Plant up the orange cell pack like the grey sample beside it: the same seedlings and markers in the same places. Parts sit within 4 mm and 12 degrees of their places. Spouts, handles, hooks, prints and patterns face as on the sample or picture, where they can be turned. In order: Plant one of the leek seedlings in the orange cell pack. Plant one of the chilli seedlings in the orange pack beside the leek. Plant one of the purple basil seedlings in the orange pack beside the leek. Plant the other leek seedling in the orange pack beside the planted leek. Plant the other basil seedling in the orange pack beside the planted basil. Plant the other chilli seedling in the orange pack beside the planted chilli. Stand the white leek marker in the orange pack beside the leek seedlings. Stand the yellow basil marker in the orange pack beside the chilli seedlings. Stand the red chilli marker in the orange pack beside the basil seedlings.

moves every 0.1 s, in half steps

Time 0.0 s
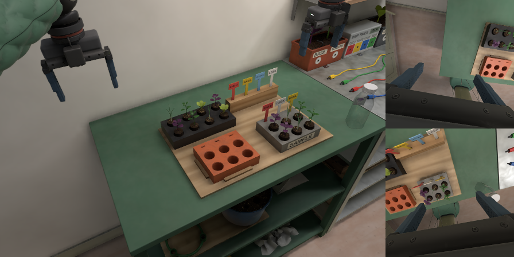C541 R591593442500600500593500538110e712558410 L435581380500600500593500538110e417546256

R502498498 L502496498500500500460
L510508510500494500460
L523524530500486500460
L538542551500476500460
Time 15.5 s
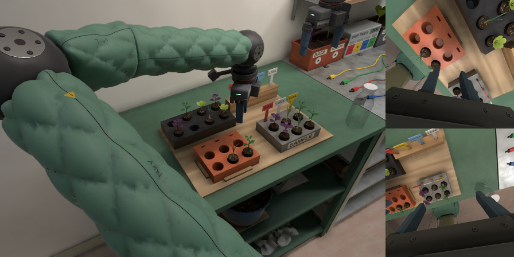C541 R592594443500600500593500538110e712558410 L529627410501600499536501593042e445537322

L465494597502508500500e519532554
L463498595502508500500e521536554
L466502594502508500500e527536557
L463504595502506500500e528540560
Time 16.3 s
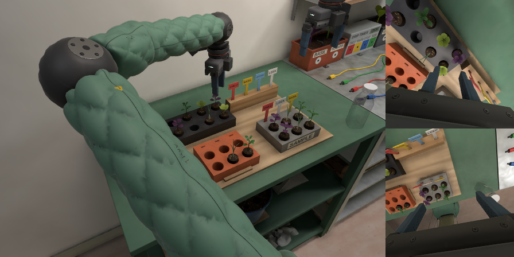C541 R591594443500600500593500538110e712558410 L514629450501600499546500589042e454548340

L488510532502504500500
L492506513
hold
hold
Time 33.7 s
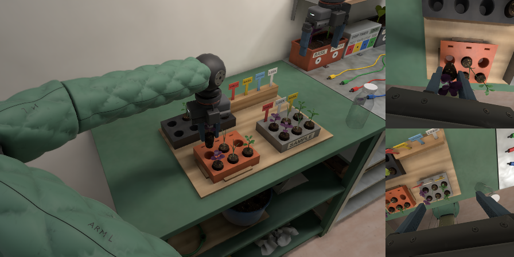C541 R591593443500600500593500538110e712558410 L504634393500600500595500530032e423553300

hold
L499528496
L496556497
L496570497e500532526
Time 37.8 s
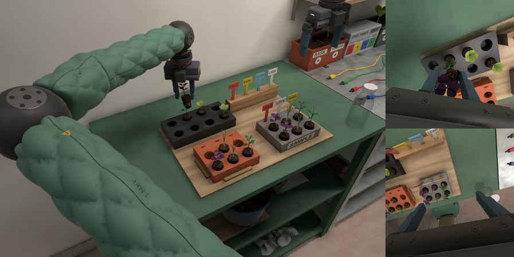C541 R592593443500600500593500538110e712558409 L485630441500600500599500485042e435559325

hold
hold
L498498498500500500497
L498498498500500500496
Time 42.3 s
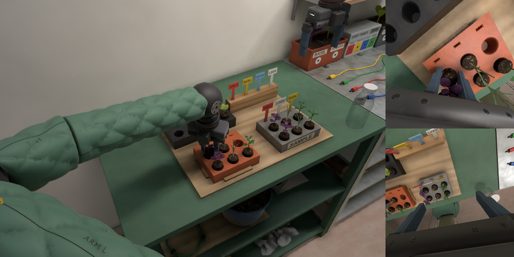C541 R591593443500600500593500538110e712558410 L505651396505599513592501460032e418568299

L500508498
L500504498
L500500498500500500520
hold
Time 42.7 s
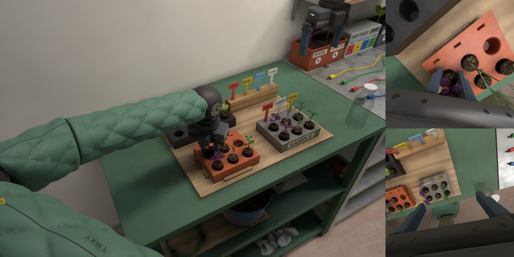C541 R591593443500600500593500538110e712558410 L505652396505599513592501460040e418569300

hold
hold
hold
hold
hold
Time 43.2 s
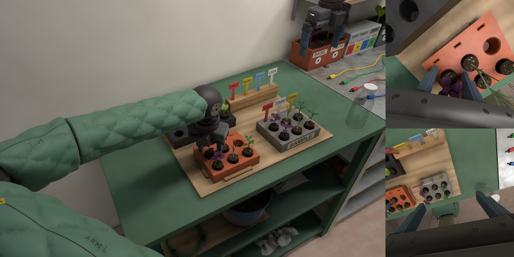C541 R591593443500600500593500538110e712558410 L505652396505599513592501460052e418569300

L500468498500498500500e507484505
L501436496498494500500e508472499
L501408496496492501500e511462498
L497398504494490501494e516460503
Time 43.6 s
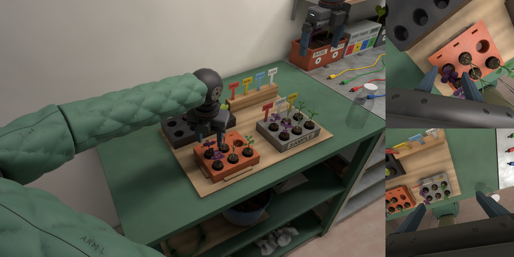C541 R591593442500600500593500538110e712558410 L505638396504599511593500464052e419563298

L484410536494490501500e521464520
L470438570493488503500
L462468591493488503500
L459486598496488501500e531502568
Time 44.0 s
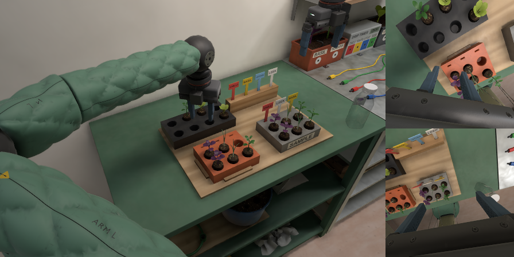C541 R591594443500600500593500538110e712558410 L498627411502600506596500473046e423557304

L454496600496490501500e534504571
L457498596495490503500e538510576
L457504598495488503500e541516580
L459508594496488501500e541518578
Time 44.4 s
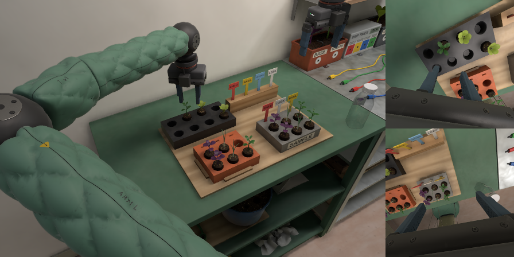C541 R591593443500600500593500538110e712558409 L489627433501600501598500481046e431557317

L470514570498490502500
L481516537500494502500
L489508514
hold
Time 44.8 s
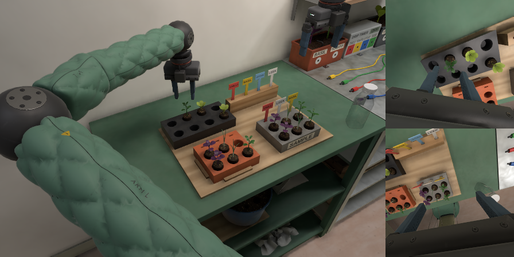C541 R591594443500600500593500538110e712558409 L485630441500600500599500485046e434559325

L499498496500500500500
hold
L500504498
L500534498
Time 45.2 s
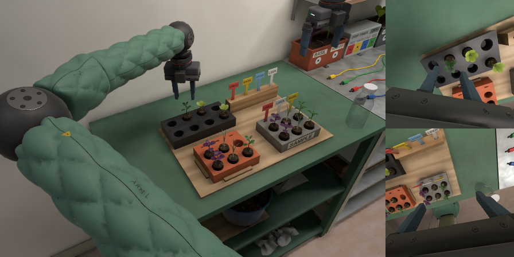C541 R592593443500600500593500538110e712558409 L486631441500600500599500485046e435560325

L501566496e502536523
L499584496e502542525
L500582498e503544527
L498562498
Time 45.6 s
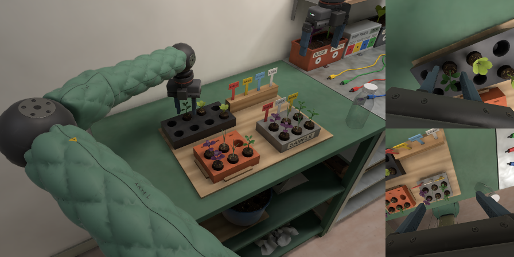C541 R591594443500600500593500538110e712558409 L486649441500600500599500485046e434566327

L499534496
L499512496
L500504498
hold
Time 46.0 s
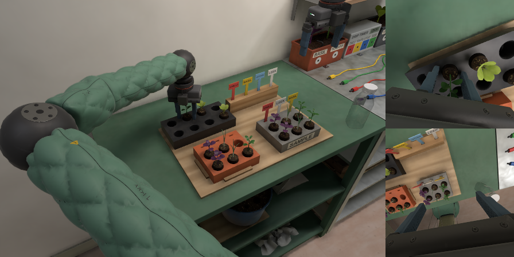C541 R592593442500600500593500538110e712558409 L486652441500600500599500485046e433569328

hold
L498496498500500500482
hold
hold
hold
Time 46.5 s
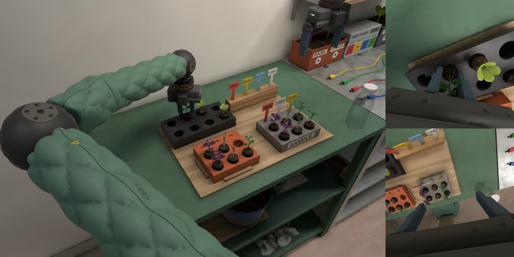C541 R591594443500600500593500538110e712558409 L486652441500600500599500485030e433569328

R498498498500502500460 L501492496
R495504507500508500460 L501470496
R489512518500518500460 L500444498e511484508
R483520528500528500460 L501418496e513470504
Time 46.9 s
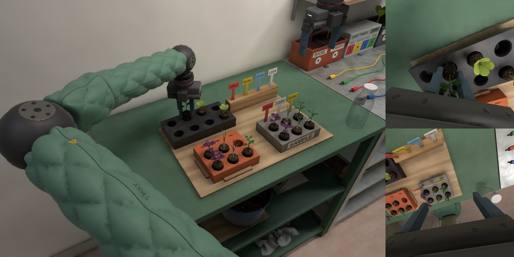C541 R590595445500600500595500531087e711559410 L486647441500600500599500485030e433566327

R480526533500536500460 L508408489e512468500
R480530535500540500460 L534424469e509470495
R479528537502540500470 L560452447
R479528537502540500500 L576474434
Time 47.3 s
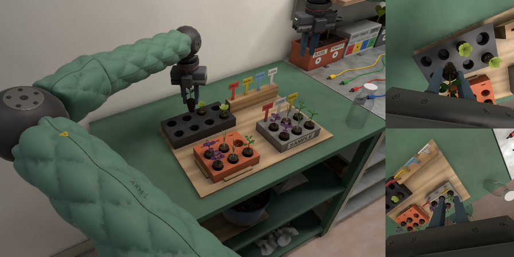C541 R586602453500600500600500504018e706559413 L493632435500600500599500485030e434558323

R479528537502540500500 L579486430e504488499
R479528537500538500500 L577496432e508488503
R479528539500540500500 L579500430e509490506
R479528537502540500500 L579502430e508496510
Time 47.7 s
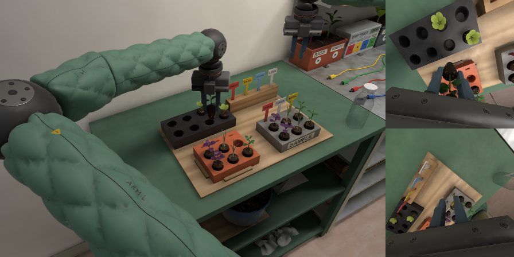C541 R582608462500600499597500475018e700560416 L509631421500600500599500485030e434554321

R479528537502540500500 L579502430e510494512
R479528537502540500500 L572504437e513496517
R480528535500538500500 L560508447e513500518
R480530535500540500500 L543512461e511504518
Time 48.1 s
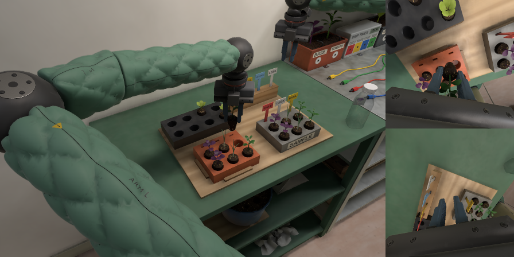C541 R578615470500600500585500447018e694561419 L525632408500600500599500485030e436551322

R479530537502540500500 L527510474
R480530535502538500500 L511506486
R480528533500538500500e455512517
R483528529500540500500e457510515
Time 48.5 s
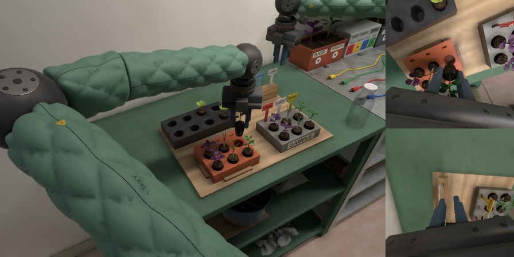C541 R574622478500600499566500425018e687563421 L528634405500600500599500485030e437551322

R486524524502538500500
R489520514502532500500 L500496498
R495512507502524500500
R498504502500512500500
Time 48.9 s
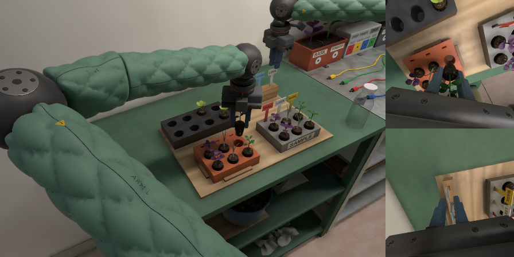C541 R571627483500600500546500411018e684564422 L528634405500600500599500485030e437550322

R500500498500504500500
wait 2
R498496498
hold
R499496496
R499494496
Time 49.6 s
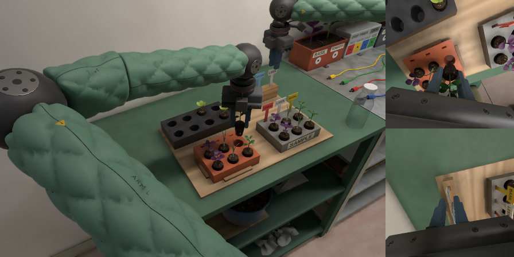C541 R571628483500600500545500411018e684564423 L528634405500600500599500485030e437551322

R499492496
hold
hold
hold
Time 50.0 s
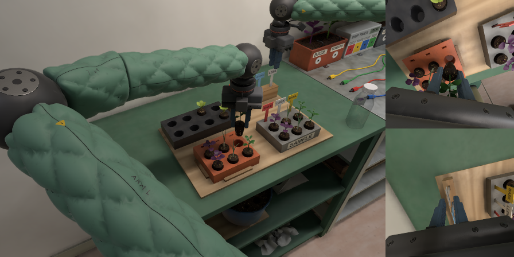C541 R571627482500600500545500411018e684564422 L528634405500600500599500485030e437551322

L498526498
L498556498
R498498498 L498570498e500540526
R498502498 L498566498e503536527
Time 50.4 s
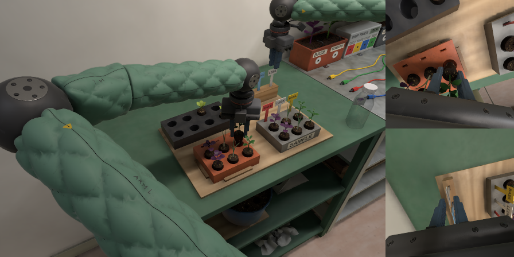C541 R571627483500600500545500411018e683564422 L528646405500600500599500485030e436555325

R500520498 L500546498e503530521
R500538498 L501530496
R500538498 L500514498
R500526498
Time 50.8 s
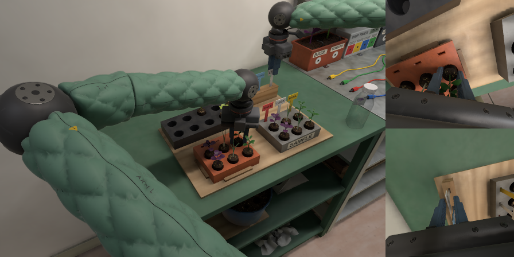C541 R571635483500600500545500411018e683567423 L528652405500600500599500485030e436559327

hold
hold
R498496498500500500482 L499498496500500500516
hold
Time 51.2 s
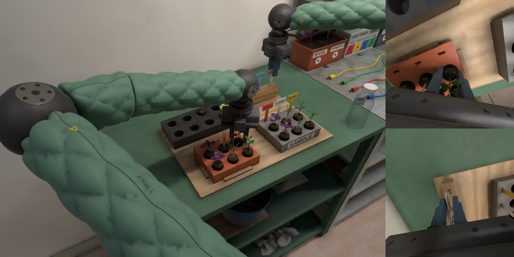C541 R571636483500600500545500411003e683568424 L528652405500600500599500485040e436559327

hold
hold
R501492496 L500492498
R501470496 L500468498
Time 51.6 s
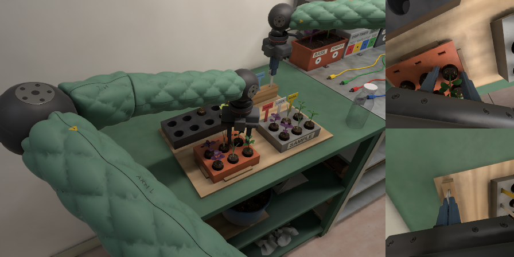C541 R571635483500600500545500411001e683568424 L528651405500600500599500485046e436559327

R499440496e482480499 L500440498
R493414491e478468496 L499412496e504468487
R485408479e474468496 L493398491500500500514e502464478
R463436453e465476500 L470406475e483474457
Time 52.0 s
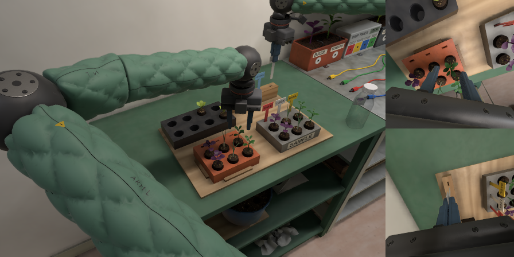C541 R570620481500600500545500411001e683560422 L528636405500600500599500485046e436551322

R442470427 L443428456e463490435
R427492414 L422446444e453502421
R427500414 L417458439e451510417
R430506413 L416464435e451516410
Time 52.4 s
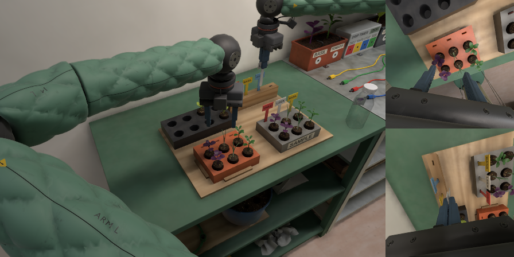C541 R554617462500600500545500411001e676556421 L511622393500600500599500485060e427549303

R435508416 L418468435e453522411
R435510416 L418470435e457526409
R435512418 L418472435e461528410
R431514415 L414474434e463532406
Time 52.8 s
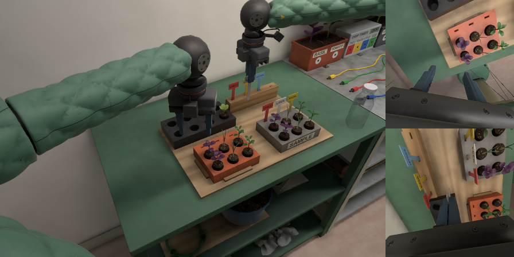C541 R540620445500600500545500411001e666553422 L493616379500600500599500484060e417554281

R433512415 L416474435e469536409
R433514415 L416474435e471540408
R437514416 L418474435e476542413
R437516416 L418476435e480544413
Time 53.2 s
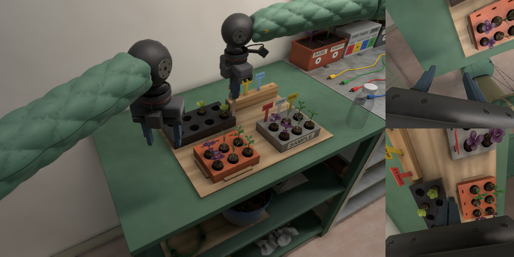C541 R525624426500600500545500411001e652551422 L474612365500600500599500485060e410562259

R437518416 L418478435e484546414
R444516427 L427482443e488544427
R452516439 L437486451e492540440
R465516453 L454494464e495532459
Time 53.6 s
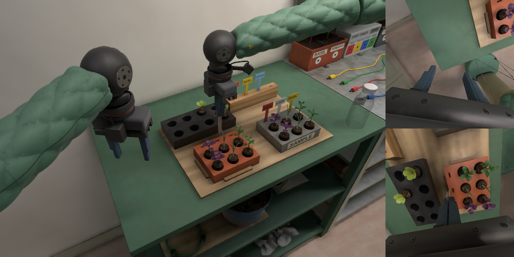C541 R513628412500600500545500411001e639551421 L458609353501600500599500485060e408572240

R481512470 L472498475
R492506486 L488498488
hold
hold
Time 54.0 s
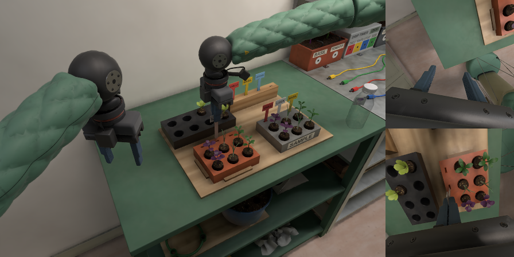C541 R511630409500600500545500411001e635551421 L455609351500600500599500485060e407575236

hold
hold
hold
R504496499 L504496499
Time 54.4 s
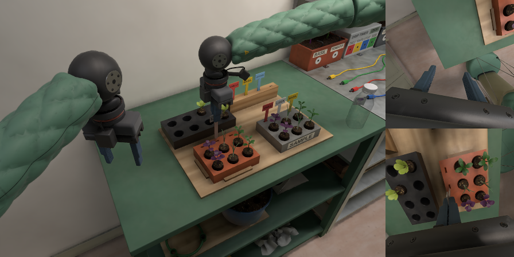C541 R510630409500600500545500411001e635551421 L455609351500600500599500485060e407575236

R506498499 L506494499
R506498499
hold
L504498499
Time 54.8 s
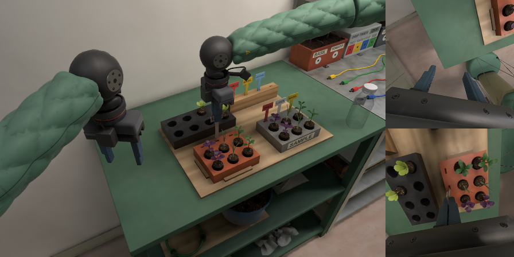C541 R511630409500600500545500411001e635551421 L455609351500600500599500485060e408575236

hold
R502502498
R504510499502502500500
R504520499
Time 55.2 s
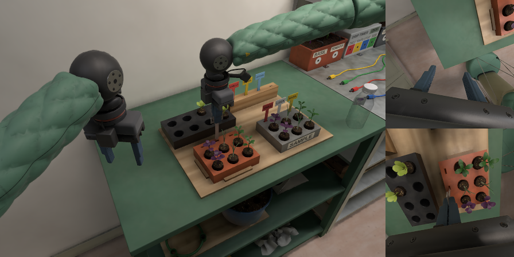C541 R511632409500600501544501410001e635552421 L455609351500600500599500485060e407575236

R502528498
R502532498
R502528498
R504518499
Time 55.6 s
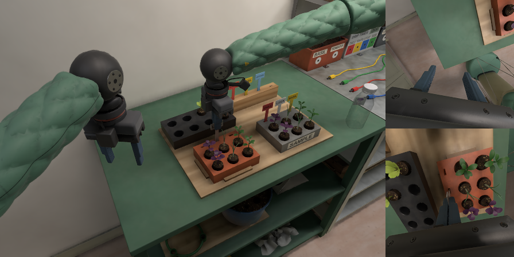C541 R511638409500600501544500410001e634555422 L455609351500600500599500485060e408575236

R502506500
R502500500500500500512
R502498498
hold
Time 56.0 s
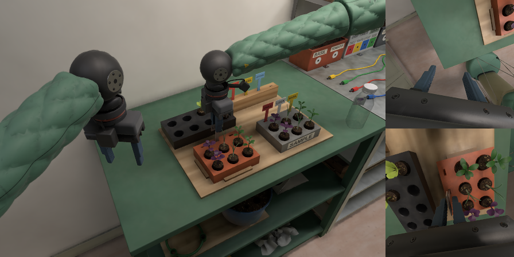C541 R511639409500600500544500410012e634555422 L455609351500600500599500485060e408575236

hold
R504482499
R504454501
R511432516500500500505
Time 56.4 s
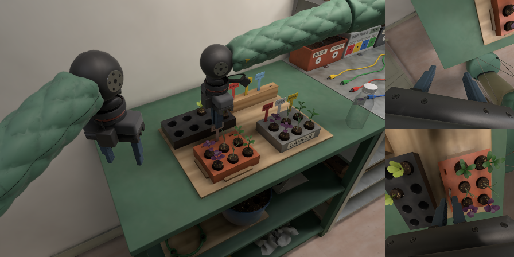C541 R511633410500600501544500410018e635554422 L455609351500600500599500485060e407575236

R527426541e523482496
R541438566e536490500
R550460584e542506505
R553482592e541518509
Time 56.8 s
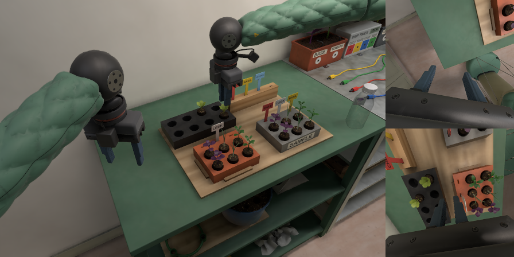C541 R520623425500600500544500410017e644550421 L456609351500600500599500485060e407575236

R556492597e539524511
R555498595e534526512
R555502595e531524509
R557504595
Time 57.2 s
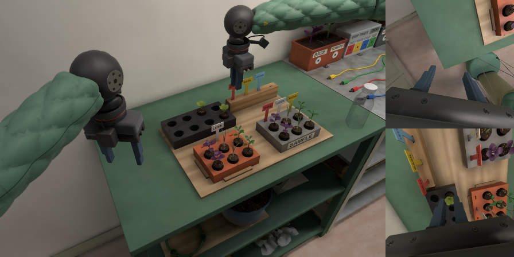C541 R531623446500600500544500410017e655554423 L455609351500600500599500485060e407575236

R557506593
R553508590
R547510581
R536510561
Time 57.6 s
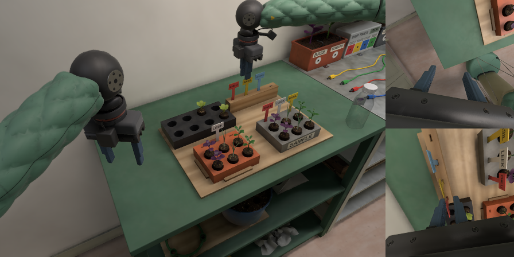C541 R542625464500600500544500410017e662559425 L455609351500600500599500485060e407575236

R526512539
R517510521
R509504508
hold
